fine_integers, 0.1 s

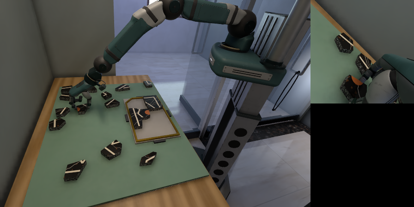R 698 325 34, 2 -4 -100, 87 48 0, 24, tips 15 19 124, 15 72 126, 6 44 69. Base. Camera 261 866 515, 13 -82 -56, -97 -23 11
69784,32534,3436,15788,26780,-336,2372,1482,1909,12434,1543,7190,12562,602,4371,6940,0,0,0

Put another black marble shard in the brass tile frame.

69830,32506,3420,17788,26348,480,878,1634,3067,12257,1634,6125,12373,602,4371,6640,1,0,2
